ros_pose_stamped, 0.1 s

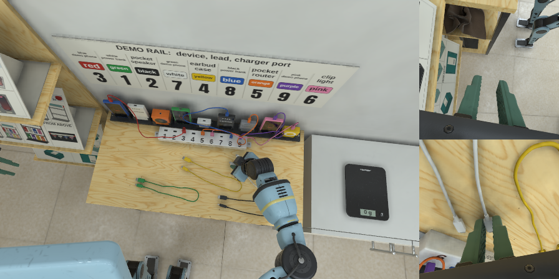R 588 -323 22, 21 36 -91, -86 50 0, 11. L 444 479 168, -6 -41 -91, -99 12 1, 22. Base. Camera 343 -249 1123, 30 4 -95, 12 -99 0
right_pose: {position: {x: 0.5875, y: -0.3229, z: 0.0224}, orientation: {x: -0.487, y: 0.847, z: 0.107, w: 0.184}}
right_gripper: {position: 0.0113}
left_pose: {position: {x: 0.4437, y: 0.4794, z: 0.1680}, orientation: {x: 0.651, y: -0.729, z: 0.137, w: 0.163}}
left_gripper: {position: 0.0224}
base: {forward: 0.0000, left: 0.0000, turn_left: 0.000}

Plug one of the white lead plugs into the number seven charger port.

right_pose: {position: {x: 0.5886, y: -0.3241, z: 0.0486}, orientation: {x: -0.533, y: 0.824, z: 0.069, w: 0.178}}
right_gripper: {position: 0.0000}
left_pose: {position: {x: 0.4435, y: 0.4796, z: 0.1681}, orientation: {x: 0.651, y: -0.729, z: 0.137, w: 0.163}}
